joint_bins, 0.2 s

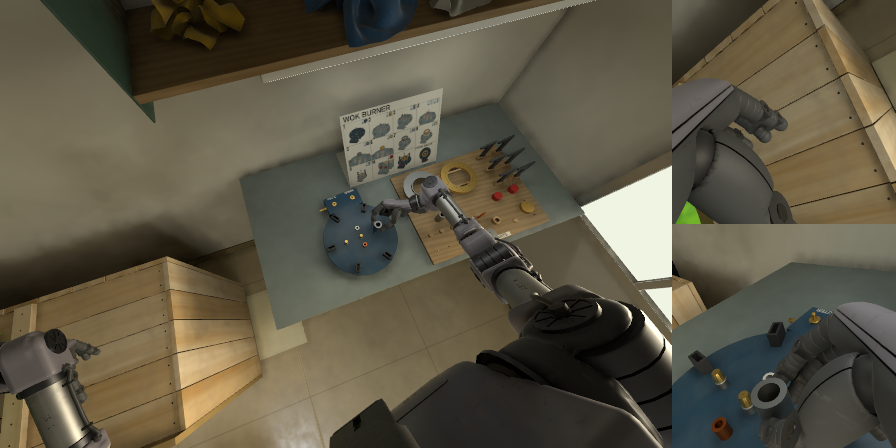R joints 7 31 60 95 -71 -38, 403 -334 97, -23 72 -65, 95 31 0, 20, tips 15 28 124, 22 64 125, 5 62 125, -12 43 56, -28 40 51. L joints 12 37 99 23 -105 0, 410 524 292, -54 21 -81, -84 -13 52, 96, tips 15 12 123, 26 -105 124, 5 -106 125, -16 -106 122, -40 -102 103. Torso joints 786. Base. Camera 208 -29 943, 31 -19 -93, -53 -85 0

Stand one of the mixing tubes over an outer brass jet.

131 127 121 127 127 124 15 128 128 128 128 128 128 128 128 128 128 128 128 128 128 128 128 128 128 128 128 128 255 128 128 128 128 128 128 128 128 128 128 128 128 128 128 128 128 128 128 128
